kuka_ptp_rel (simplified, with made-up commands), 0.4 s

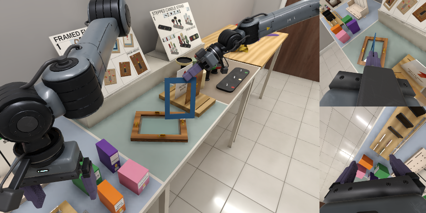R joints 35 -8 1 52 49 -84 120, 599 -227 209, 2 3 -100, 25 -97 -3, 94. L joints -11 52 -85 124 21 -18 -20, 89 19 225, 30 -73 -62, -95 -16 -27, 2. Torso joints 686. Base. Camera 796 -18 589, -80 -8 -59, -10 99 0

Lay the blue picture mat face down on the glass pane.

R: PTP_REL {A1 0.08, A2 -0.08, A3 0.26, A4 -0.27, A5 -0.23, A6 0.30, A7 0.09}
L: PTP_REL {A1 13.98, A2 -0.36, A3 -1.83, A4 -3.21, A5 -20.74, A6 3.62, A7 -3.06}
L: GRIP(0.0)
SET_torso({t1 1.2})
